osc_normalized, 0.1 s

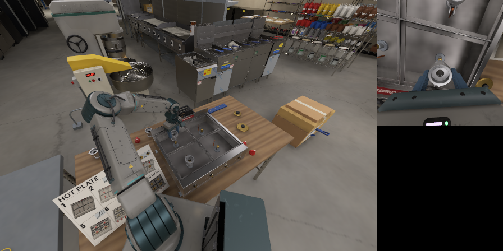R 170 -516 177, 2 -1 -100, 47 88 0, 54. Base. Head -78 44. Camera -58 69 858, 15 -70 -70, -98 -22 0

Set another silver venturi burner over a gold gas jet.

[-0.024, 0.016, -0.023, 0.013, 0.004, 0.000, 0.20, 0.000, 0.000, 0.000, 0.000, 0.000]
